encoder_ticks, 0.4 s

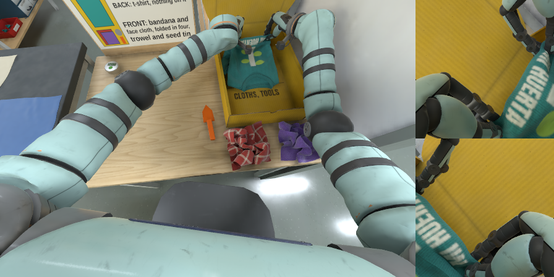R joints 67 16 5 56 54 -57 -12, 783 -150 867, 40 21 -89, 79 41 45, 1, tips 14 29 105, 19 43 105, 4 43 106. L joints 81 16 -50 56 27 -54 67, 756 -32 866, 44 -10 -89, -87 20 -45, 2, tips 12 -32 106, 18 -45 106, 3 -47 105. Torso joints 162. Base. Head 7 55. Camera 181 8 1248, 35 7 -93, 11 -99 -3
2805,2231,2101,2687,2659,1397,1917,1,14,29,105,19,43,105,4,43,106,2970,2228,1485,2686,2353,1433,2814,2,12,-32,106,18,-45,106,3,-47,105,162,0,0,2048,2124,2679

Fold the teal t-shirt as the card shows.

2821,2223,2101,2589,2680,1500,1812,0,14,47,99,17,32,101,4,37,103,2969,2202,1469,2599,2290,1528,2815,0,14,-52,98,16,-31,100,4,-42,103,162,0,0,2048,2124,2679
